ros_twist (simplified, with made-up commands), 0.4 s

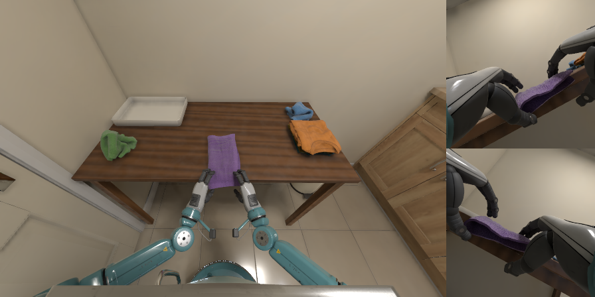R 455 -55 787, 77 35 -54, 57 0 82, 68, tips 15 5 124, 21 88 125, 4 89 125. L 450 46 801, 77 -36 -53, -57 0 -82, 67, tips 15 -6 125, 21 -88 125, 4 -88 125. Base. Head 0 49. Camera 149 0 1353, 66 0 -75, 0 -100 0

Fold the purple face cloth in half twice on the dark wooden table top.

right_twist: {linear: {x: -0.022, y: 0.000, z: -0.001}, angular: {x: 0.00, y: 0.00, z: 0.00}}
right_gripper: {position: 0.068}
right_thumb: {thumb_x: 0.000, thumb_y: 0.000, thumb_z: 0.000}
right_index: {index_x: 0.000, index_y: 0.000, index_z: 0.000}
right_middle: {middle_x: 0.000, middle_y: 0.000, middle_z: 0.000}
left_twist: {linear: {x: 0.000, y: 0.000, z: 0.000}, angular: {x: 0.00, y: 0.00, z: 0.00}}
left_gripper: {position: 0.068}
left_thumb: {thumb_x: 0.000, thumb_y: 0.000, thumb_z: 0.000}
left_index: {index_x: 0.000, index_y: 0.000, index_z: 0.000}
left_middle: {middle_x: 0.000, middle_y: 0.000, middle_z: 0.000}
cmd_vel: {linear: {x: 0.000, y: 0.000}, angular: {z: 0.000}}
head: {pan: 0.00, tilt: 0.00}
